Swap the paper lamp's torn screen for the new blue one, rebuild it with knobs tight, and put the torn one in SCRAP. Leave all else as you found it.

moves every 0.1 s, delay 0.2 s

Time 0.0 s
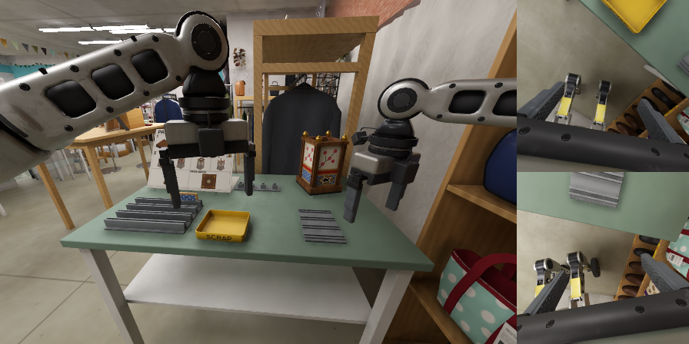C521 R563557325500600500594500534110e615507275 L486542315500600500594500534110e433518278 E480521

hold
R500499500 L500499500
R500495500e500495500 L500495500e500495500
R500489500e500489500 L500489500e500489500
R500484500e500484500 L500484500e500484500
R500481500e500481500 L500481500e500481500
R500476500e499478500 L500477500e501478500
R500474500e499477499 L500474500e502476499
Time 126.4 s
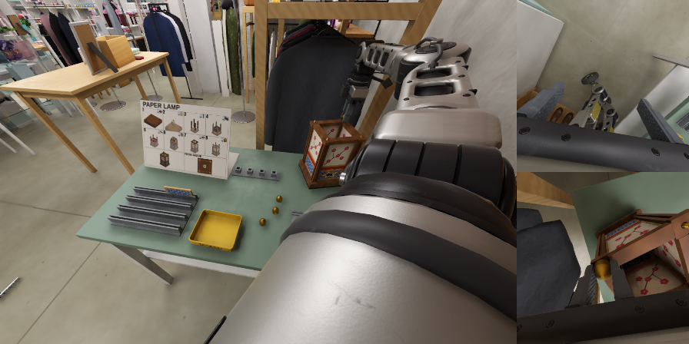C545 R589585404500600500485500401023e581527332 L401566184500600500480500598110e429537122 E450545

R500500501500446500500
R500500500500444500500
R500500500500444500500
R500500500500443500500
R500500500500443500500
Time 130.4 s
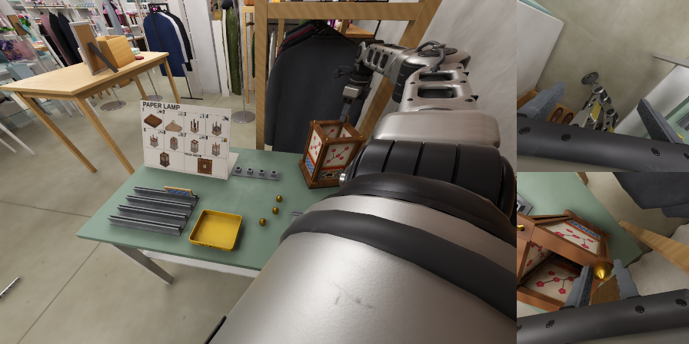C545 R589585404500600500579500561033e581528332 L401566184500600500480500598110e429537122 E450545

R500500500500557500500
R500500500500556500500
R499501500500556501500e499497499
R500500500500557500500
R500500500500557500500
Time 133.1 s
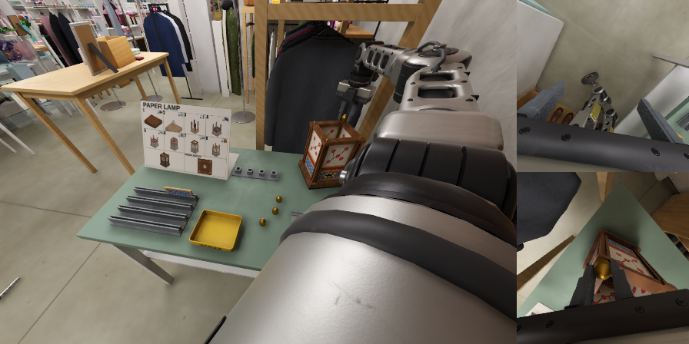C545 R589586404500600499584500446024e581528332 L401567184500600500480500598110e429537122 E450545

R500500501501443500500
R500500501501443500500
R500500501500443500500
R500500500500443500500
R501500500500444500500
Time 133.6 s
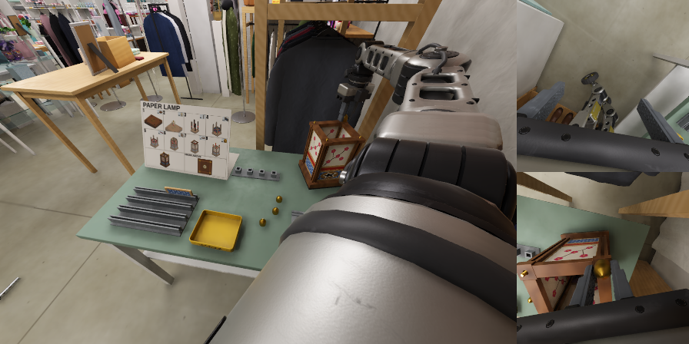C545 R589586404500600500589500546024e581528332 L401567184500600500480500598110e429537122 E450545

R500500501500444500500
R500500501500443500500
R500500501501443500500
R500500501501444500500
R500500501501444500500
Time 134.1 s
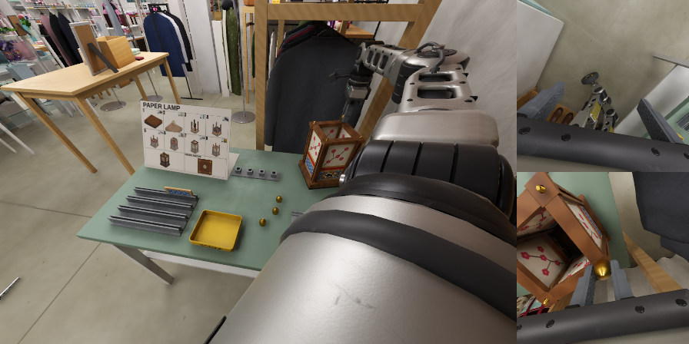C545 R589586404500600499504501600024e581529332 L401567184500600500480500598110e429537122 E450545

R500500501501443500500
R500500502501443500500
R500500502501443500500
R500500502500447500514
R500500501500467500509
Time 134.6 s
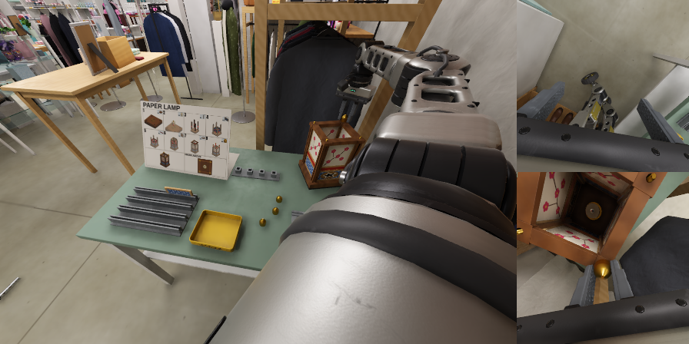C545 R589586404500600500416500554024e581530332 L401567184500600500480500598110e429537122 E450545

R500500501500488500500
hold
hold
R500500500
hold
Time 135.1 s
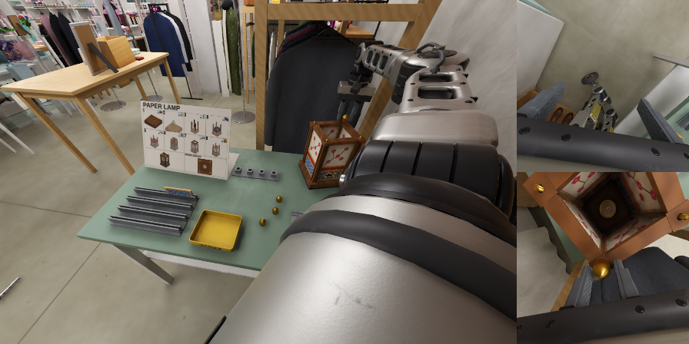C545 R589586404500600500404500527033e581529333 L401567184500600500480500598110e429537122 E450545

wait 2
R500500500500523500500
R500500500500546500500
R500500500500556500500
R500500500500557500500
R500500500500557500500
R500500500500556500500
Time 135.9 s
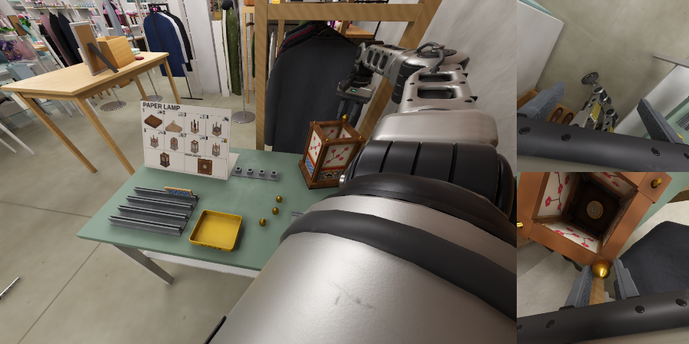C545 R589586404500600500439500579033e581528333 L401567184500600500480500598110e429537122 E450545

R500500500500556500500
R500500500500556500500
R500500500500557500500
R500500499500557500500
R500500499500556500500
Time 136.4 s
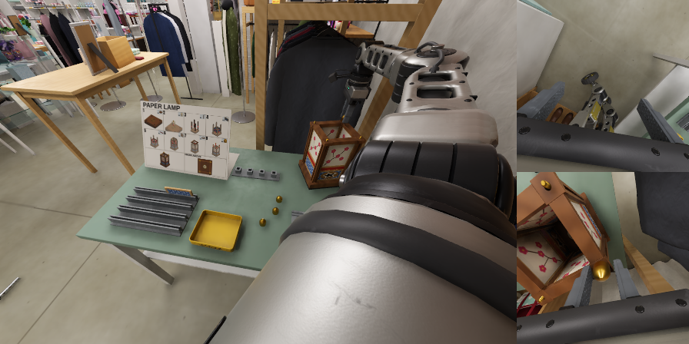C545 R589586404500600500538500593033e581528333 L401567184500600500480500598110e429537122 E450545

R500500500500556500500
R500500500500557500500
R500500500500557500500
R500500500500556500500e498495501 Le499500500
R500500500500556500500
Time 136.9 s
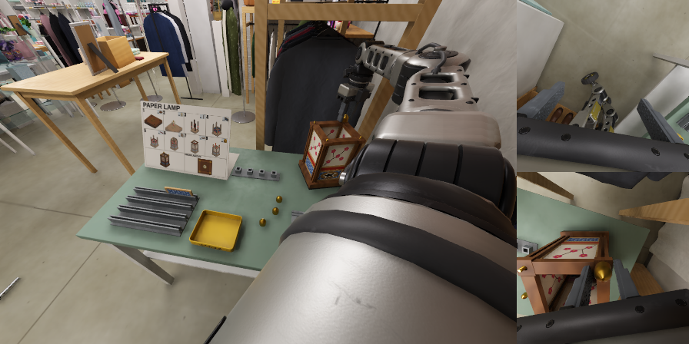C545 R589586404500600500599500513033e581529332 L401567184500600500480500598110e429537122 E450545

R500499500500557500500
R500501499500557500500
R500500500500557500500
R500500500500556500500
R500500500500556500500
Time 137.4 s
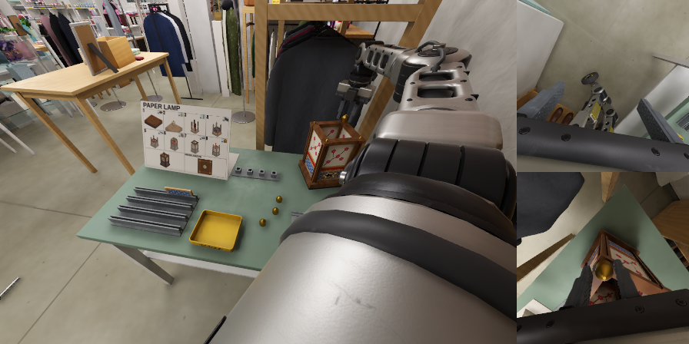C545 R589586404500600500552500415033e581528332 L401567184500600500480500598110e429538122 E450545

R500500500500557500500e498496500
R500500501500557500500
R500499501501556500500
R500500500501556500500
R500501500500553500500e498498500
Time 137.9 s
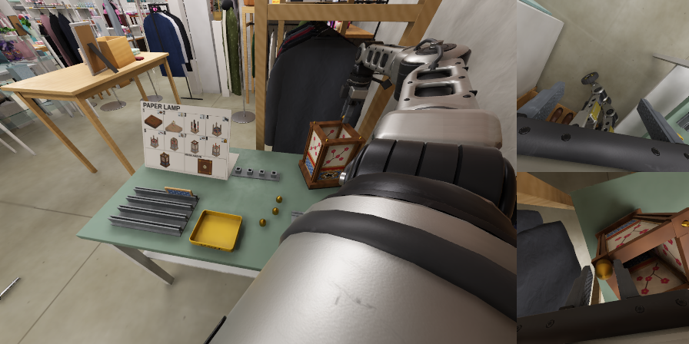C545 R589586404500600500462500408033e580527333 L401567184500600500480500598110e429538122 E450545

R500500500500533500500
R500499500500512500500
hold
R500501500500500500467
hold
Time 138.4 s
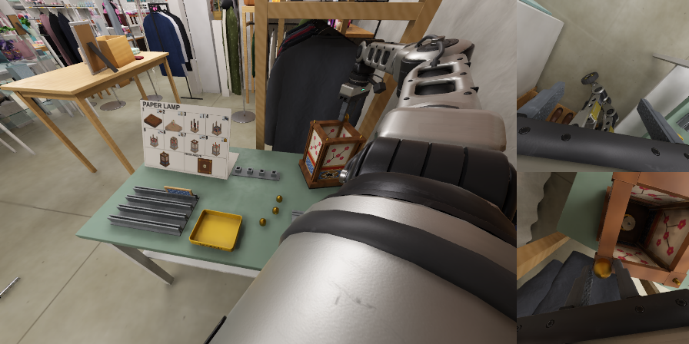C545 R589585404500600500416500446033e580525332 L401566184500600500480500598110e429538122 E450545

R500500500
hold
hold
hold
R500500500500477500500
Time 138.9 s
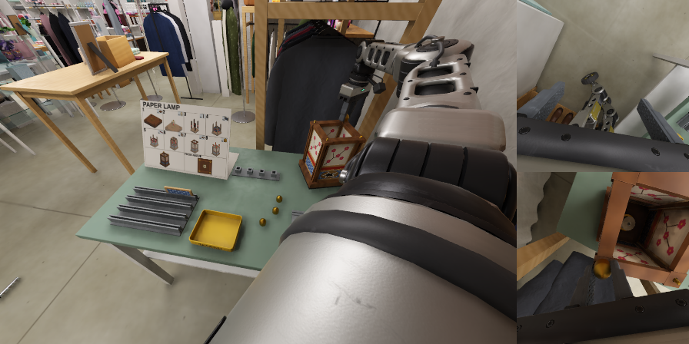C545 R589585404500600500416500446024e580525332 L401566184500600500480500598110e429538122 E450545

R500500500500453500500
R500500500500444500500
R500500500500444500500
R500500500500444500500
R500500501500444500500
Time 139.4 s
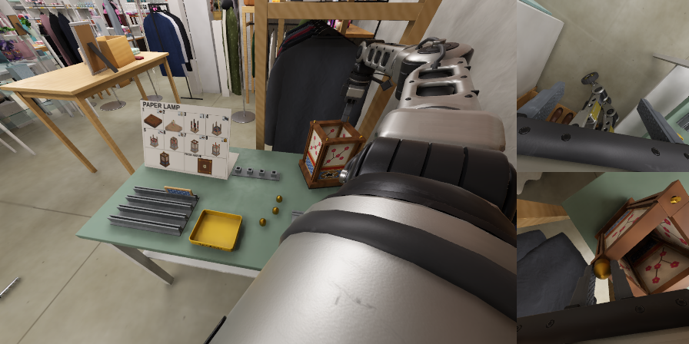C545 R589585404500600500475500403024e581527332 L401566184500600500480500598110e429538122 E450545

R501500501500443500500
R501500501501443500500
R500500501501443500500e500500499
R499500501501443500500
R500500501500444500500
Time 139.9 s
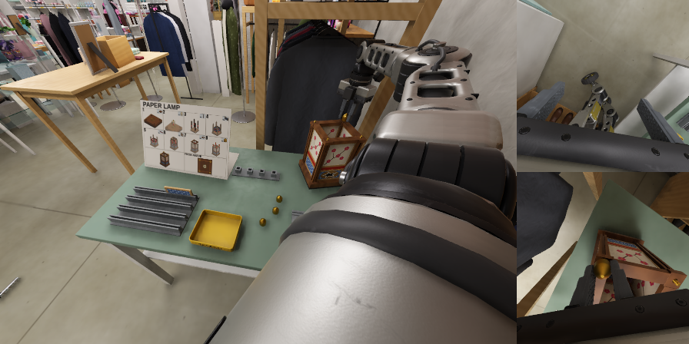C545 R589585404500600500571500430024e581527332 L401566184500600500480500598110e429538122 E450545

R500500501500444500500
R500500501500443500500
R500500501501443500500
R500500500500443500500
R500500500500443500500
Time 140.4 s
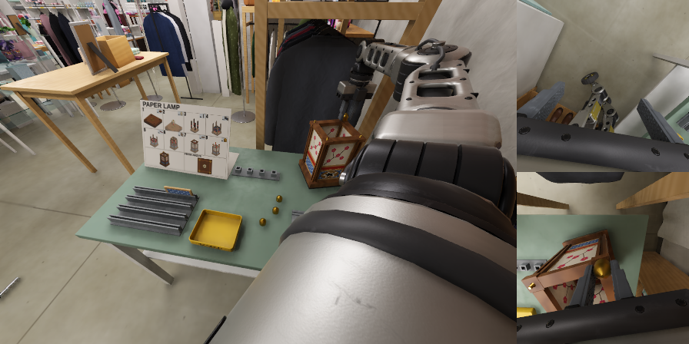C545 R589585404500600500596500527024e581528332 L401566184500600500480500598110e429538122 E450545

R500500500500444500500
R500500500500444500500
R500500501500443500500
R500500501500443500500
R500500501501444500500
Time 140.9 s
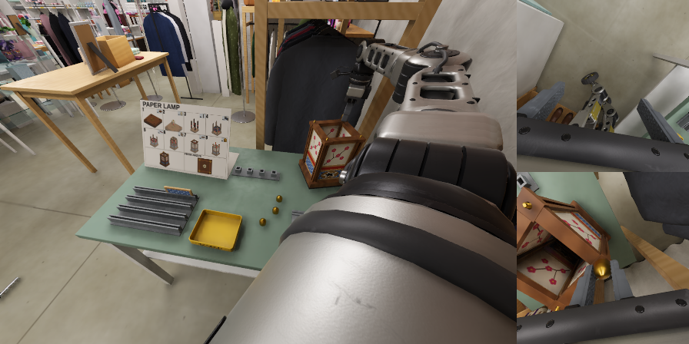C545 R589585404500600500525500597024e581528332 L401566184500600500480500598110e429538122 E450545

R500500501501444500500
R500500501501443500500
R500500501501443500500
R500500500500443500500e499498500
R500500500500447500500
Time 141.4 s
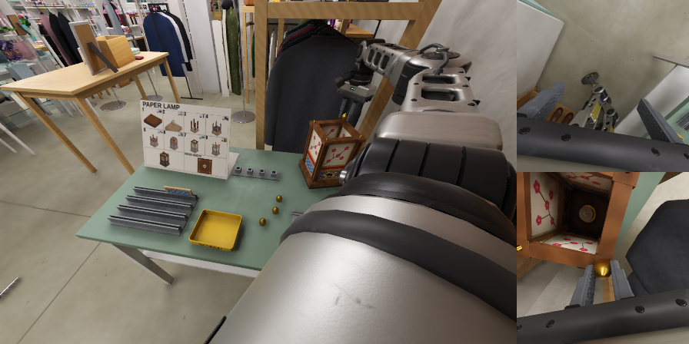C545 R589585404500600500429500570024e582529332 L401566184500600500480500598110e429538122 E450545

R500498500500467500500
R500497500500488500500
R500497500
hold
hold
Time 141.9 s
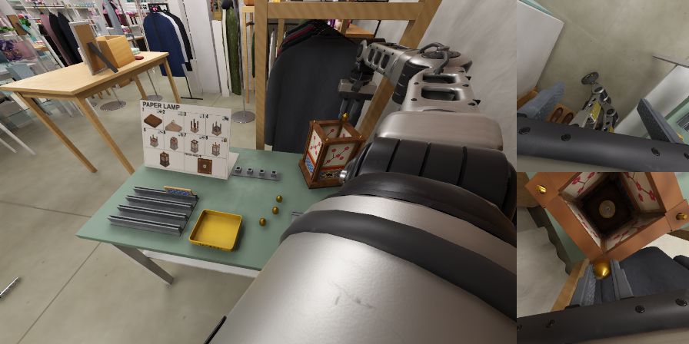C545 R589584404500600500404500526024e581529332 L401566184500600500480500598110e429538122 E450545

hold
R497492498500502500500e503506498
R493484496500504500500e505517497 Le501501500
R491481496500505500500e503521498 Le500500501
R486488493500507500500
R481495489500511500500
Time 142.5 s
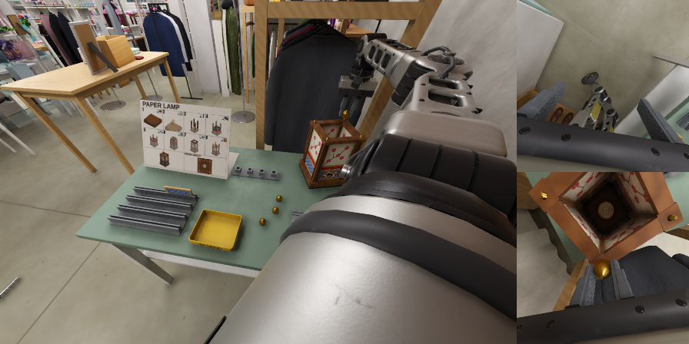C545 R587579403500600500405500530024e582534331 L401565184500600500480500598110e429537122 E450545

R480502486499515499500
R479502486499515500500e502521494
R475502485500515500500e504517493
R464503479500522500500e507515490
R452504472500529500500e510510489
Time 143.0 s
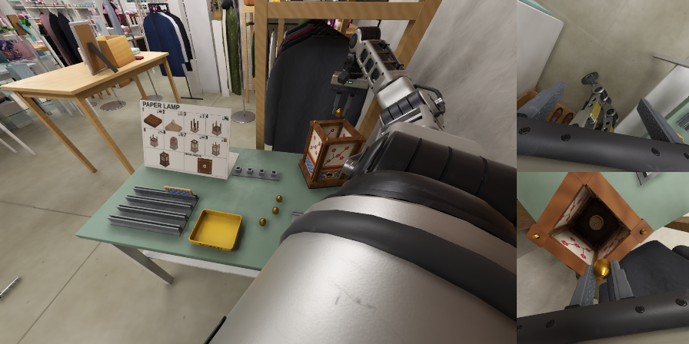C545 R577578397500600500414500551024e583548329 L401566184500600500480500598110e429538122 E450545

R447506469499533501500e510504490
R446511469499535502500e510495493
R449521471499536501500e507495495
R454532473499536501500e502501498
R459542476499536502500e500506498
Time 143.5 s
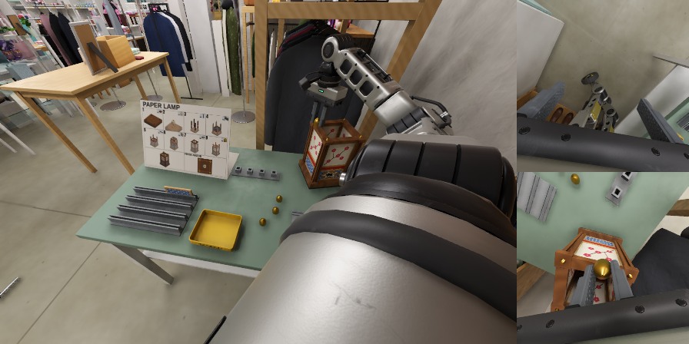C545 R551582383501600501455500589024e588550324 L401566184500600500480500598110e429538122 E450545

R463548479499536502500
R467552482500535501500
R471554484500533501500e493509503
R476557486500532501500e489519502
R479557489500530501500e486530499
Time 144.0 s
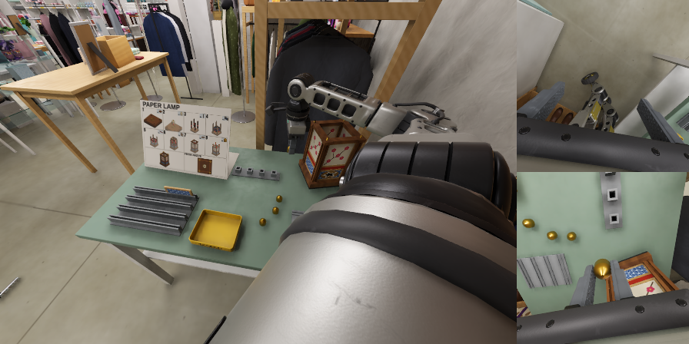C545 R530609370501600500524500597024e586553325 L401566184500600500480500598110e429538122 E450545

R484550492500523501500
R489541494500516501500
R495532497500509500500
R498526499500504500500
R499522500
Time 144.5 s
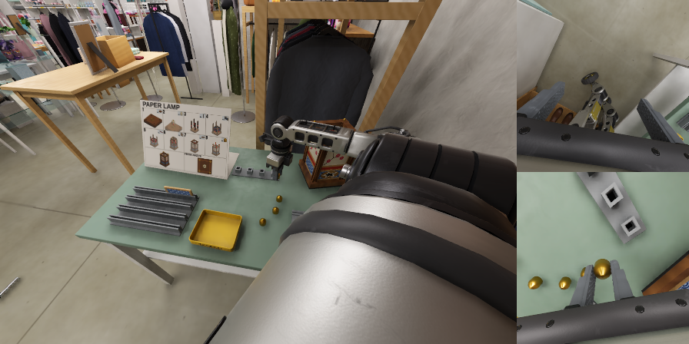C545 R523631366500600500557500582024e580567323 L401566184500600500480500598110e429538122 E450545

R500522500
R500521500
R500519500
R500511500
hold
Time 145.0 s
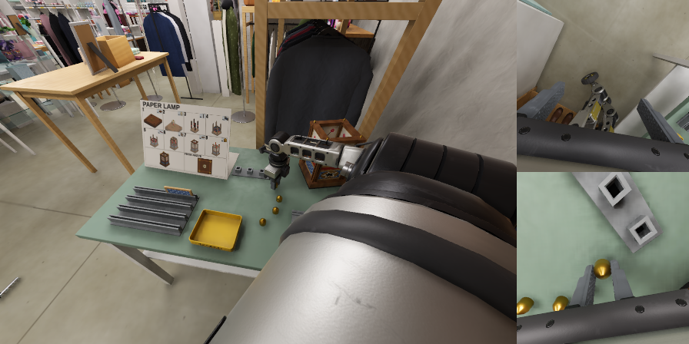C545 R523644366500600500559500581024e577573321 L401566184500600500480500598110e429538122 E450545

hold
R500501500500500500518
hold
hold
hold
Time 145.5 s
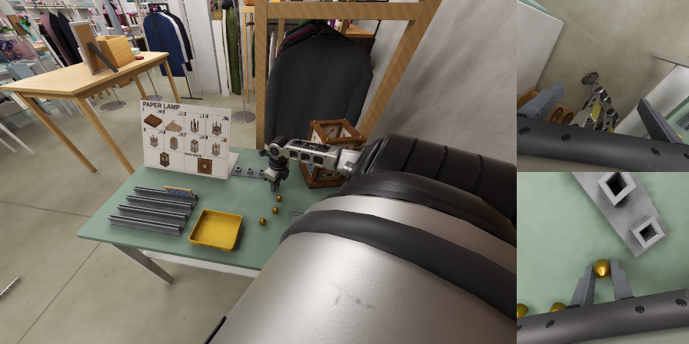C545 R523645366500600500559500581040e576573321 L401566184500600500480500598110e429538122 E450545

R500497500
R500484500
R501470500
R503462500500499499500
R506459501500497499500
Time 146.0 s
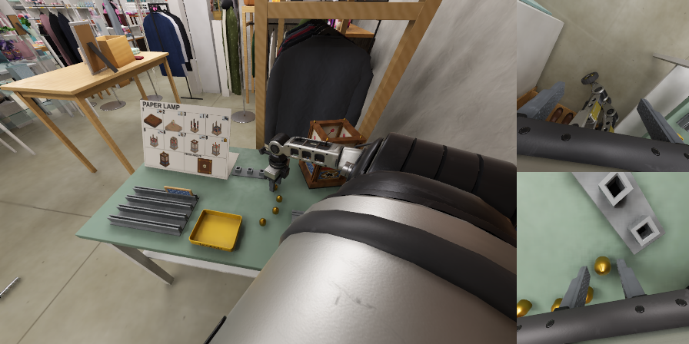C545 R523639366500600500559500581042e578570322 L401566184500600500480500598110e429538122 E450545

R515454502500493500500
R523451503499488500500e522465499
R525450502499486500500e519479492
R525450503500486500500
R527450503500486500500
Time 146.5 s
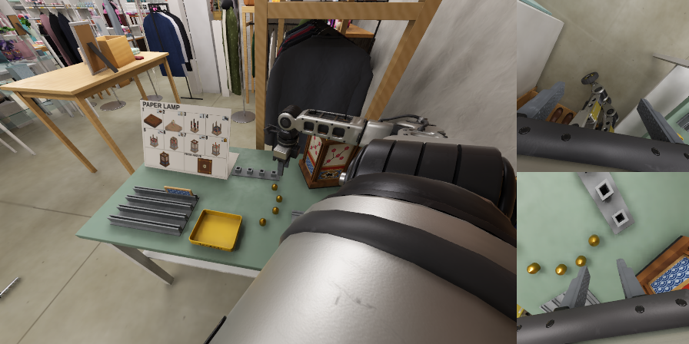C545 R531614367500600500546500589042e588555323 L401566184500600500480500598110e429538122 E450545

R529450503499485500500
R531451504499485499500e508495494
R533453504500485499500e509486496
R540461505500484499500e511489492
R549472506499484499500e512496487
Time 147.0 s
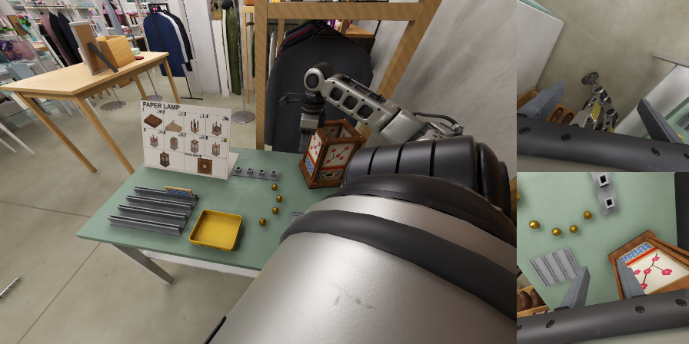C545 R546587369500600500520500598042e593553318 L401566184500600500480500598110e429538122 E450545

R556485506499485500500e511501485
R557494507500486500500e510503485
R548499505500488499500
R535500504500492499500
R520501502500496499500
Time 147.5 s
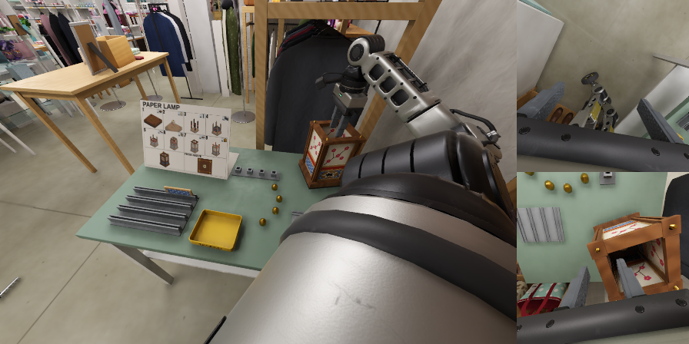C545 R572579372499600500493500600042e598553311 L401566184500600500480500598110e429538122 E450545

hold
hold
hold
R501511500500500500500
R502521499500499500500
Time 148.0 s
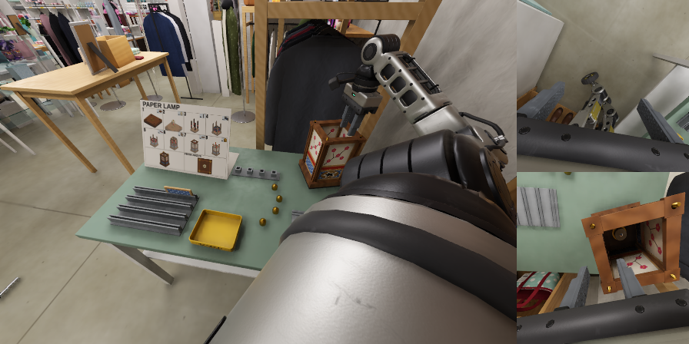C545 R578579372500600500489500599042e599553310 L401566184500600500480500598110e429538122 E450545

R502524499
R501520500
R500512500
hold
R500501500
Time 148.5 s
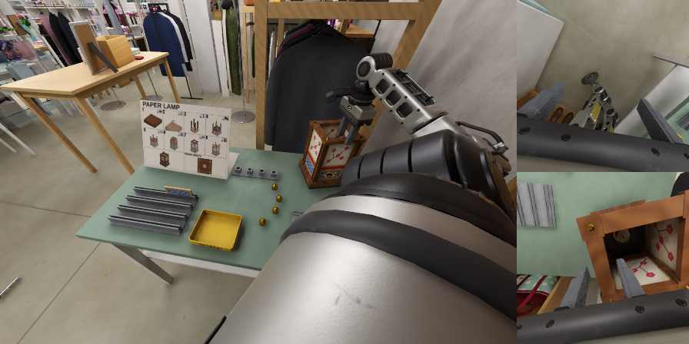C545 R578589372500600500488500599042e599556307 L401566184500600500480500598110e429538122 E450545

R500500500500500500460
R500500500500500500460
R500500500500500500464
hold
R500498500
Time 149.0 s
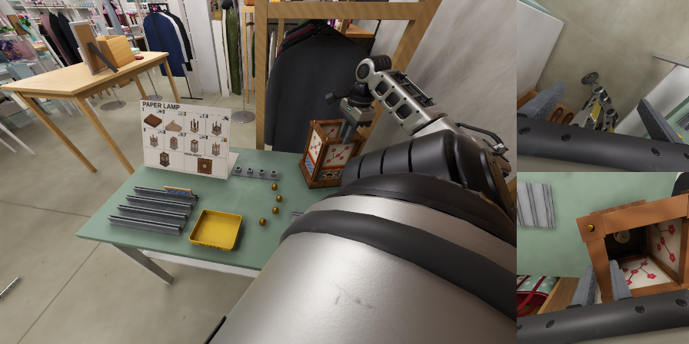C545 R578589372500600500488500599021e599556307 L401566184500600500480500598110e429538122 E450545

R500492500
R500484500
R499481500
R499482500
R500489500
hold
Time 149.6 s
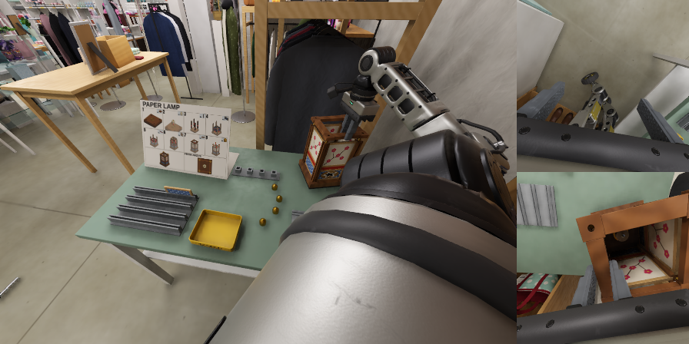C545 R578583372500600500488500599021e599555309 L401566184500600500480500598110e429538122 E450545

hold
hold
R482499494500502500500
R462499488500503500500e498499503
R448498483500504500500e497497506
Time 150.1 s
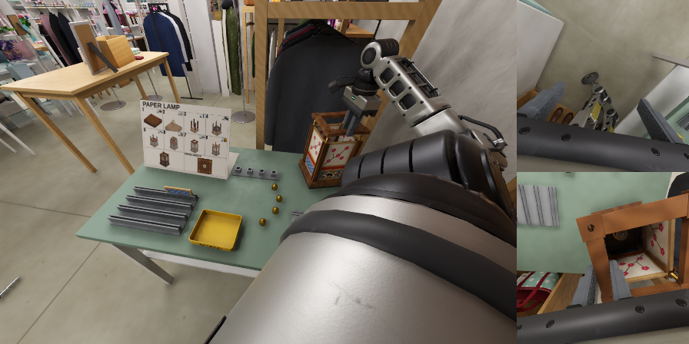C545 R575581371500600500489500599021e598555309 L401566184500600500480500598110e429538122 E450545

R442498480500504501500e494496511
R439499479500504501500e492493515
R438500480500505501500e490485520
R439507481500506501500
R443513482500506501500
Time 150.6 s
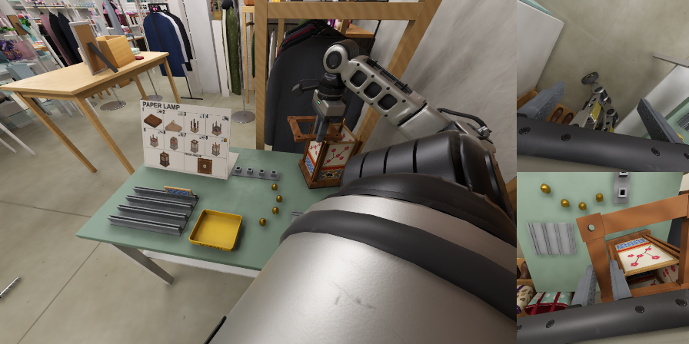C545 R545581361501600500497500600021e595551316 L401566184500600500480500598110e429538122 E450545

R454515486500505501500
R467513490499504501500
R482508495499503501500
hold
hold
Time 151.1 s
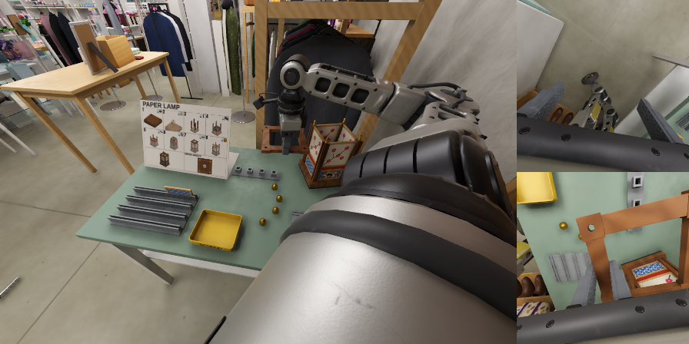C545 R524587355501600500506500600021e589541325 L401566184500600500480500598110e429538122 E450545

hold
hold
R500500500501500500500
R499501500
R499502500
R498503499500501500500
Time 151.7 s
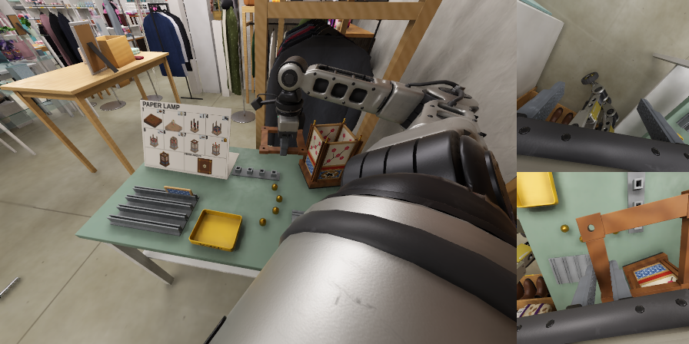C545 R524587355500600500506500600021e589541325 L401566184500600500480500598110e429538122 E450545

R498504499500502500500
R497506499e498503501
R496507498500502500500e498505501
R495508498e496506502
R495509498500502500500e497504502
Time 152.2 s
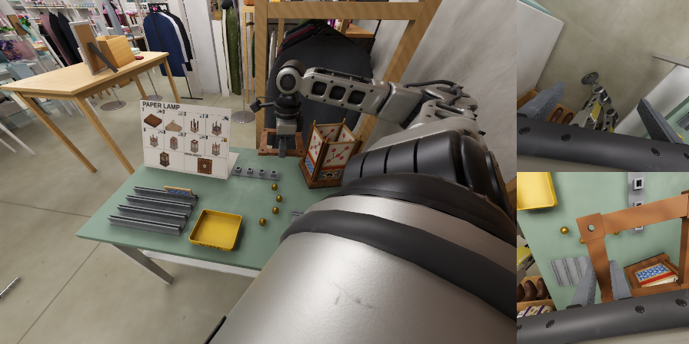C545 R523590355500600500508500600021e588542326 L401566184500600500480500598110e429538122 E450545

R494509498500502500500e498502502
R493510497500502500500e496502503
R492510496501502500500e496502503
R491510496501502501500e496501503
R491510496500502501500e495499504
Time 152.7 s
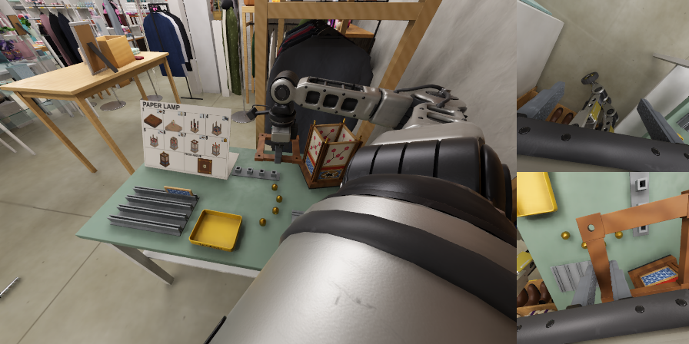C545 R519595353500600500512500599021e586544327 L401566184500600500480500598110e429538122 E450545

R491510496500502500500e494499505
R492508496e494498505
R492507497500501500500e495501504
R492507497e494509503
R490509496500501501500e493520501
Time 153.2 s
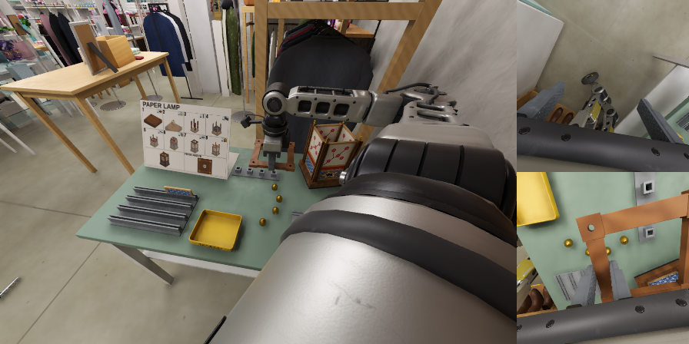C545 R515600351500600500515500599021e583543330 L401566184500600500480500598110e429538122 E450545

R486512493500501500500e489526502
R481515490500501500500e483526504
R478516490e481522505
R478515489e482514506
R479513490e483506508
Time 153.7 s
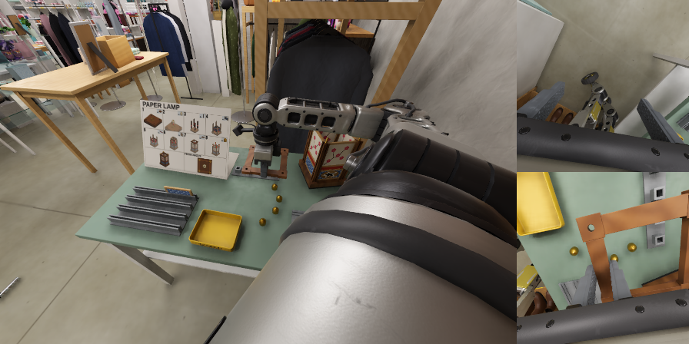C545 R507606348500600500517500599021e576555332 L401566184500600500480500598110e429538122 E450545

R481511491e484499509
R483510492e485498508
R484509492e486496508
R486509493e487494508
R488507495500499500500e488492508
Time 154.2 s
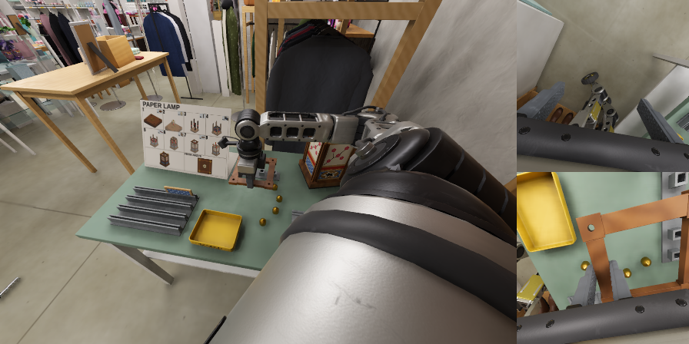C545 R497613343500600500517500599021e568556336 L401566184500600500480500598110e429538122 E450545

R489506496e489492507
R491506497e490490507
R493505499e491490506
R494504500e493490505
R495504500e493489505
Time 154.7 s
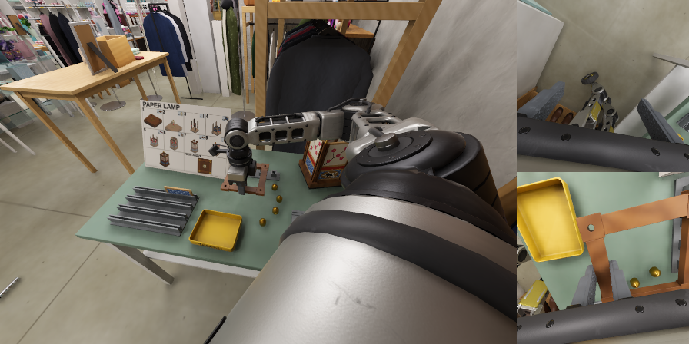C545 R491617340500600500516500599021e562551340 L401566184500600500480500598110e429538122 E450545

R497504502e494487505
R498503503e495489504
R499502504e497490503
R500501504e498492502
R500501504e498491502
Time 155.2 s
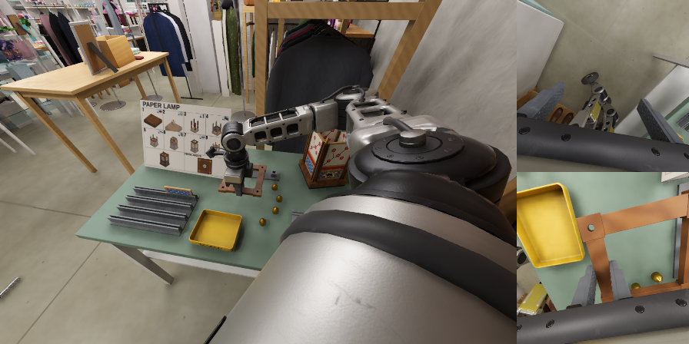C545 R489619341500600500516500599021e559546342 L401566184500600500480500598110e429538122 E450545

R501501503e497491502
R501500503e499494501
R501500503500501500500e499495501
R501501503
R500500502
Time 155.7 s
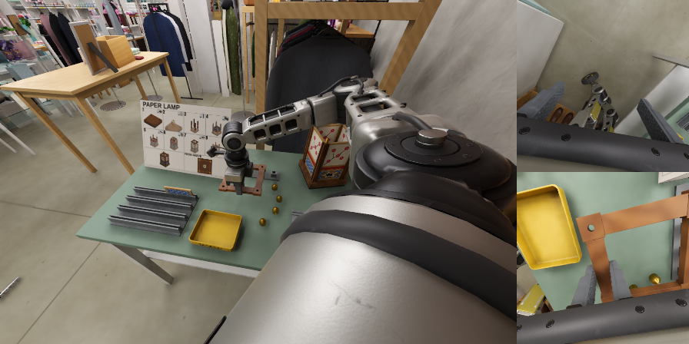C545 R489620343500600500516500599021e558542343 L401566184500600500480500598110e429538122 E450545

hold
R500499500501500500500
hold
R500500500
hold
